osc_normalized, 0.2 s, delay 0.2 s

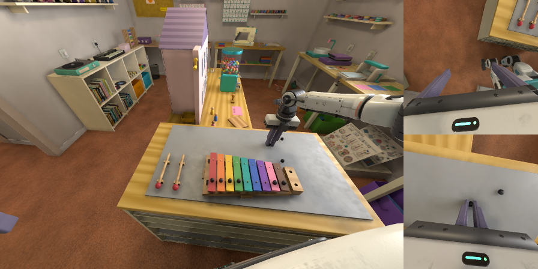R 518 -474 22, 0 0 -100, -34 -94 0, 14. L 293 372 259, 0 0 -100, 0 -100 0, 128. Base. Head -14 44. Camera 150 -20 538, 70 -17 -69, -24 -97 0

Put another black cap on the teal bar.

[-0.077, 0.098, 0.177, 0.000, 0.000, 0.000, 1.00, 0.000, 0.000, 0.000, 0.000, 0.000, 0.000, -1.00, 0.000, 0.000, 0.000, 0.000, 0.000]
